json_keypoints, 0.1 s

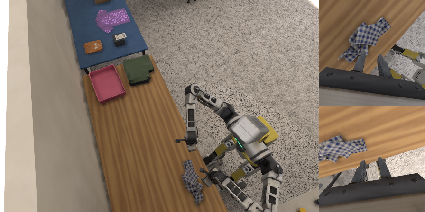R 376 -153 972, 0 0 -100, -21 -98 0, 33. L 385 63 962, 13 -32 -94, -92 -38 0, 32. Base. Camera 722 262 2393, -19 -49 -85, -90 44 -5
{"right": {"points": [376.2, -152.5, 1091.5, 381.8, -126.8, 971.5, 370.6, -178.3, 971.5]}, "left": {"points": [368.4, 101.5, 1074.2, 360.7, 53.7, 961.5, 408.3, 73.3, 961.7]}, "base": [0.0, 0.0, 0.000]}

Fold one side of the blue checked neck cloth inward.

{"right": {"points": [376.6, -152.0, 1091.4, 382.1, -126.5, 971.4, 371.0, -178.0, 971.5]}, "left": {"points": [368.4, 102.7, 1073.7, 360.7, 54.8, 961.0, 408.4, 74.4, 961.2]}, "base": [2.3, -0.1, -0.059]}
